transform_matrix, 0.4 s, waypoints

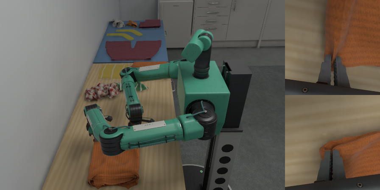R 388 19 854, -1 0 -100, 0 100 0, 3. L 626 18 852, 1 0 -100, 1 100 0, 6. Base. Camera 302 1088 1896, 3 -82 -57, -100 -2 -3
right matrix: -1.000 0.003 -0.009 0.388 0.003 1.000 0.001 0.019 0.009 0.001 -1.000 0.854; gripper: 0.003
left matrix: -1.000 0.006 0.009 0.626 0.005 1.000 -0.004 0.018 -0.009 -0.004 -1.000 0.852; gripper: 0.006
base: 0.000 0.000 0.000

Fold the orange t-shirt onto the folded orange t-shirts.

right matrix: -1.000 0.003 -0.011 0.388 0.003 1.000 0.001 0.036 0.011 0.001 -1.000 0.908; gripper: 0.000
left matrix: -1.000 0.004 0.007 0.628 0.004 1.000 -0.003 0.035 -0.007 -0.003 -1.000 0.907; gripper: 0.007
